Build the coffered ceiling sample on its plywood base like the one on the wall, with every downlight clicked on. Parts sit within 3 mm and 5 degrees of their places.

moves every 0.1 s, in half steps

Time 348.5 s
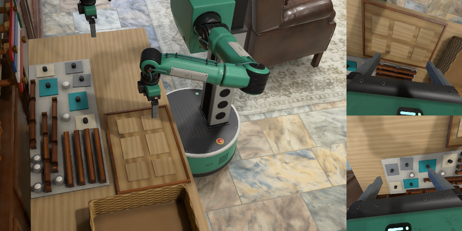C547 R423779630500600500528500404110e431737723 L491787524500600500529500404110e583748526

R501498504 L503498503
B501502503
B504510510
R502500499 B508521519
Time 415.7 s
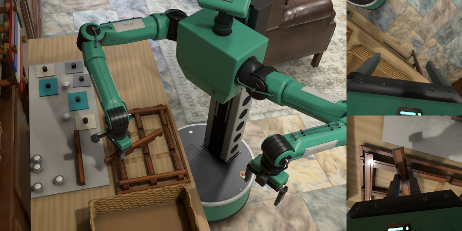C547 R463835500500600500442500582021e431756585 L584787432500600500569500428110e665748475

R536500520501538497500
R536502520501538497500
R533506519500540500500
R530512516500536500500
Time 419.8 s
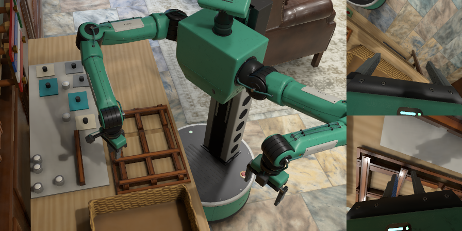C547 R456835500501600501430500572032e429757587 L584787432500600500569500428110e665748475

R460500492500462500500
R460498492498464501500
R460498492498464501500
R460498492500462500500
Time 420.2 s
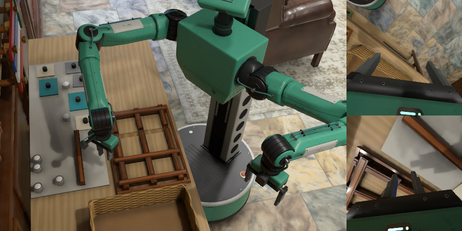C547 R447835498501600500414500550032e429760587 L584787432500600500569500428110e665748475

R460498492500462500500
R460498492500462500500
R458498492498462501500
R460498492498462501500
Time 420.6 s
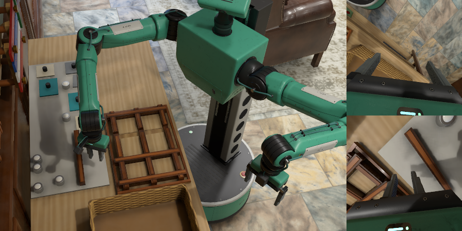C547 R438835496501600500403501525032e428762587 L584787432500600500569500428110e665748475

R460498492500462500500
R459500490500462500500
R459502490500462500500
R458508492499464503500
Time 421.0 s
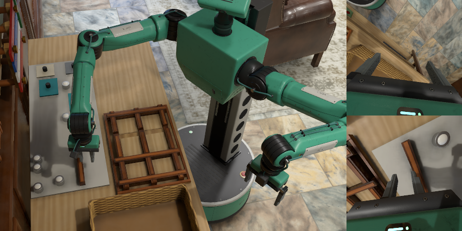C547 R430836493501600501400501497032e429765585 L584787431500600500569500428110e665748475

R458514492499464503500
R465522494500468500500
R478526497500478500500
R489522499
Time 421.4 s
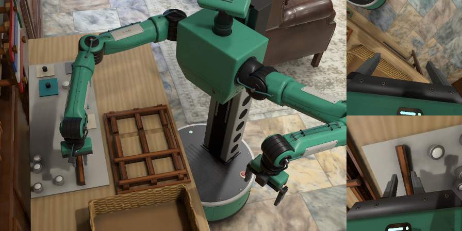C547 R423841491500600501402501478032e430769583 L584787431500600500569500428110e665748475

R496510501498496501500
hold
R501498504500500500500
hold
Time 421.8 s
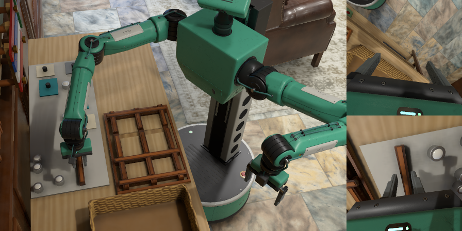C547 R423842491500600501403500477032e430770583 L584787432500600500569500428110e665748475

hold
hold
R501508502
R501518502
R501528502
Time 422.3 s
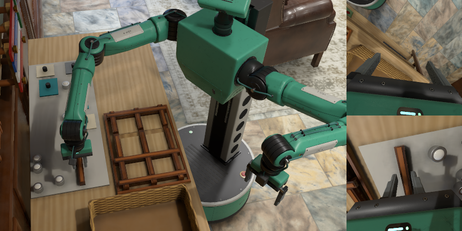C547 R423844491500600501403500477032e430771583 L584787432500600500569500428110e665748475

R499530503
R501528504
R501520504
R501512502
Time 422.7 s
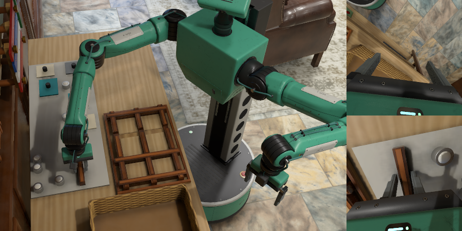C547 R423850491500600501403501477032e431774582 L584787432500600500569500428110e665748475

R499506503
hold
hold
R501498502498500501468
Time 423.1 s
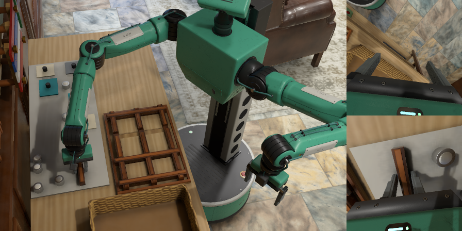C547 R423851491500600501403500477032e431775582 L584787432500600500569500428110e665748475

hold
hold
hold
R501490504
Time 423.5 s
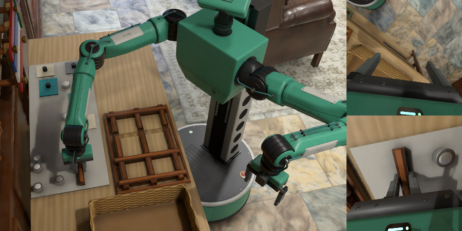C547 R423851491500600500403500477021e431775582 L584787432500600500569500428110e665748475

R501474504e503484495 Le497496499
R501456504500502500500
R502440506
R511438513502510499500
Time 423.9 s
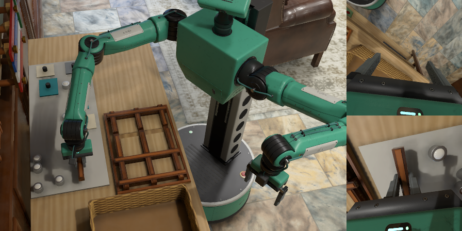C547 R424841492500600500402500478021e430770583 L584787431500600500569500428110e665748475

R521448527500522500500
R531466536500532500500
R534480542500536500500
R536490541502538499500
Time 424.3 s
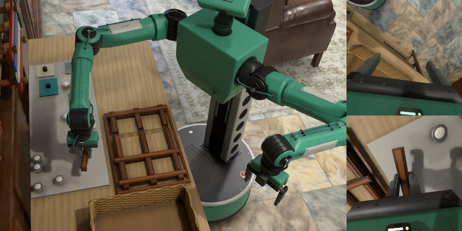C547 R430835499500600500400500502021e427764590 L584787432500600500569500428110e665748475

R536496541502538499500
R534498542500538500500
R537498543499538498500
R535496543499538498500
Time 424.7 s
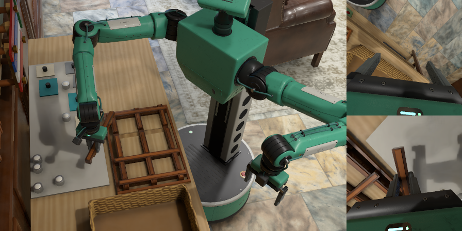C547 R437835507500600500404500529021e424761597 L584787432500600500569500428110e665748475

R537498543502536499500e493484523
R536498541502538499500e494486521
R536498541500538500500e494488521
R534498542500538500500e493488525
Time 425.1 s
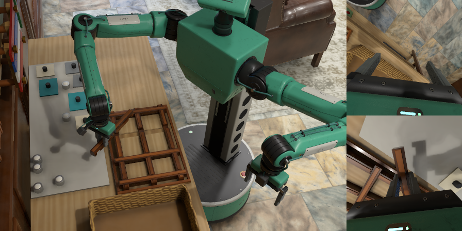C547 R445835515500600500416500554021e422758603 L584787431500600500569500428110e665748475

R535498543500538500500
R535498543502538499500
R536496541502536499500
R536498541501538497500
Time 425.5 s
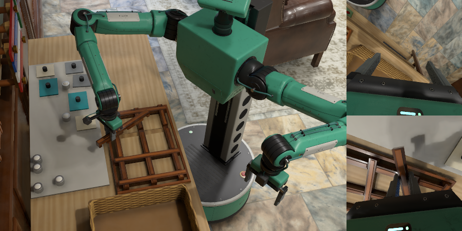C547 R452835524500600500434500575021e421755607 L584787432500600500569500428110e665748475

R536500541499538498500
R536500541500538500500
R534498542500536500500
R535502543502538499500
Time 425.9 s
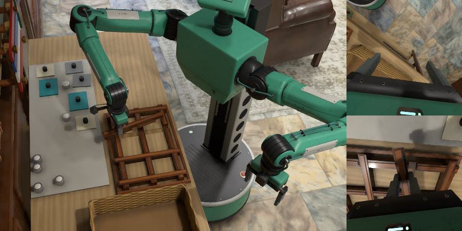C547 R459835532500600500457500590021e420754612 L584787432500600500569500428110e665748475

R535508543502538499500e499490511
R530516535500532500500
R520520523499522498500
R511518515501512497500
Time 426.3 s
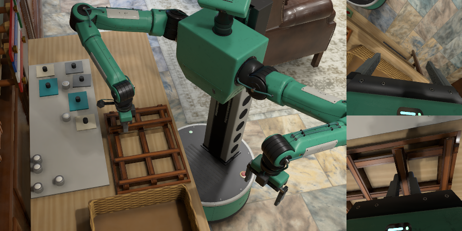C547 R464839538500600500476500597021e419753614 L584787432500600500569500428110e665748475

R505510509
R503502503
hold
hold
R499500503498500501500
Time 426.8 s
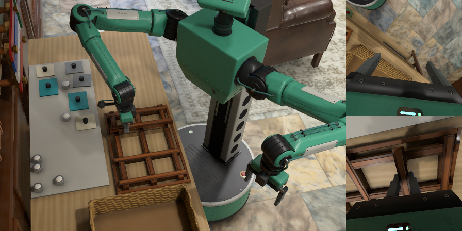C547 R465840539500600501477499597021e419754613 L584787432500600500569500428110e665748475

R499504503
R501512502
R501518502
R501518502
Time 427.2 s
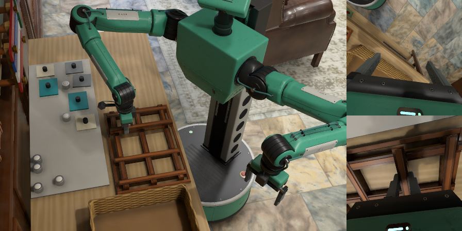C547 R465842538500600500477500597021e419755613 L584787432500600500569500428110e665748475

R499516503
R499516503
R501518502
R503520501
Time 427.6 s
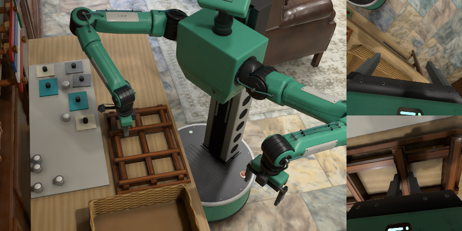C547 R465846538500600500477500597021e419757612 L584787432500600500569500428110e665748475

R501518502
R501516502
R501512502
hold
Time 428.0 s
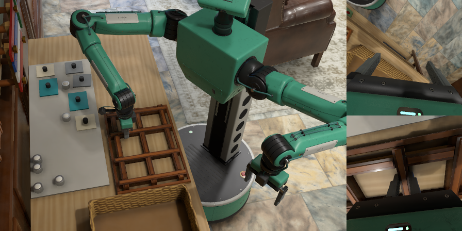C547 R465850538500600500477500597021e419759611 L584787432500600500569500428110e665748475

hold
hold
hold
R501506502500500500511
hold
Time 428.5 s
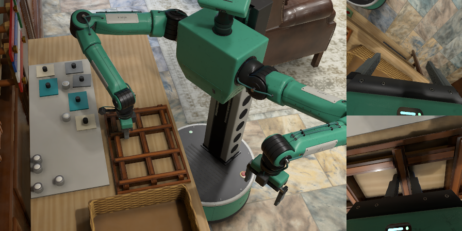C547 R465850538500600500477500597032e419760611 L584787432500600500569500428110e665748475

hold
hold
R499496504
R501480504
R501462502500498500514
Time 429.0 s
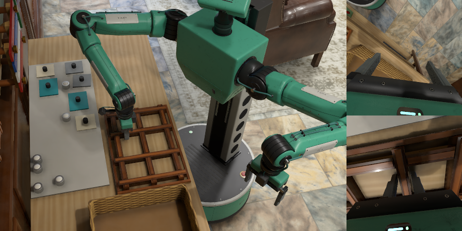C547 R465849538500600500477500597032e419759611 L584787432500600500569500428110e665748475

R497444505e500470515
R491438511e501466523
R474444529500494500500e495468550
R453460549499488498500
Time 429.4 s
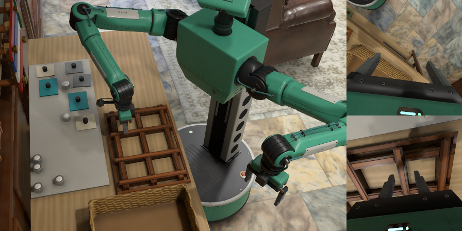C547 R462838541500600500475500597046e418753617 L584787431500600500569500428110e665748475

R433476567500482500500
R421490582500480500500
R418496585500478500500e496514613
R416498586500478500500e503512615
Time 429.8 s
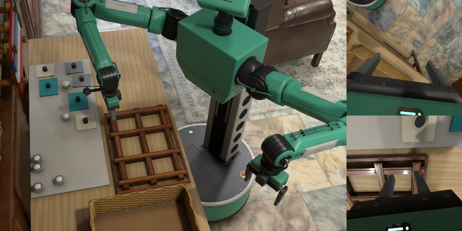C547 R447835556501600500461500592046e416754640 L584787432500600500569500428110e665748475

R418498585501478502500e509514608
R418500585501478502500e514518605
R418500585500478500500e520522601
R416500586500478500500e524522595
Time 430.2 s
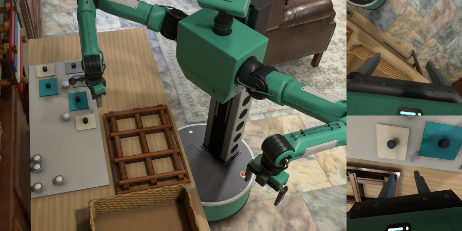C547 R429834573500600500447501585046e419758663 L584787432500600500569500428110e665748475

R418500585500478500500e527522584
R417498583501478502500
R417498583501478502500
R416500586503478501500
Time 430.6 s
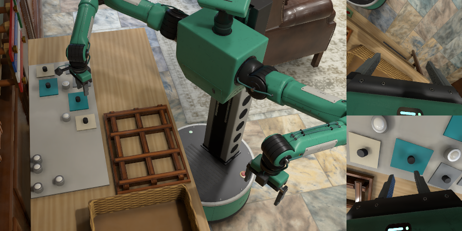C547 R411835590500600500434501575046e425763681 L584787432500600500569500428110e665748475

R416500586503478501500
R417502583501478502500
R426512576500480500500
R437524566500484500500
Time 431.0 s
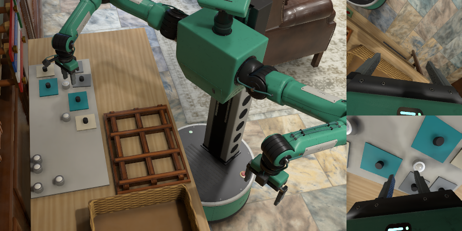C547 R394836607501600500423500564046e430768692 L584787432500600500569500428110e665748475

R458532545501488502500
R478532524e503498501
R492520509
hold
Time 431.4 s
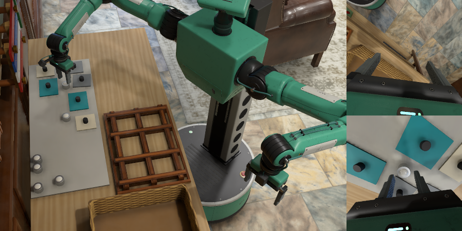C547 R388842613500600500420500560046e431768693 L584787432500600500569500428110e665748475

R503498501500500500500
hold
hold
R502504499
R504510499
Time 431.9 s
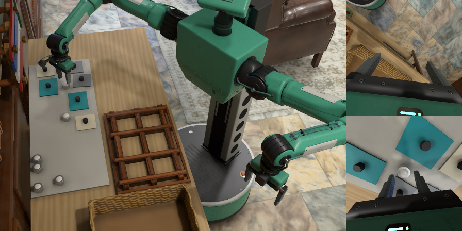C547 R388842613500600500420500560046e431768693 L584787432500600500569500428110e665748475

R504516499
R503518501
R501522502
R501524502
